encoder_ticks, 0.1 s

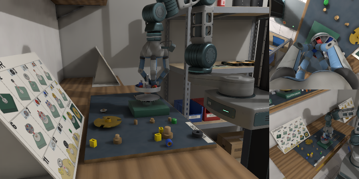R joints 52 -72 -6 121 1 65 41, 429 -36 995, 0 0 -100, 93 -37 0, 16, tips 0 -16 158, 18 0 157, 0 19 158, -17 0 158. Torso joints 572. Base. Camera 693 725 1154, -23 -94 -24, -97 24 -2
2640,1229,1984,3427,2055,2783,2515,16,0,-16,158,18,0,157,0,19,158,-17,0,158,572,0,0,2048

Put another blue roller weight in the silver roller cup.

2640,1229,1985,3428,2054,2781,2515,22,0,-20,158,22,0,157,0,22,158,-20,0,158,572,0,0,2048
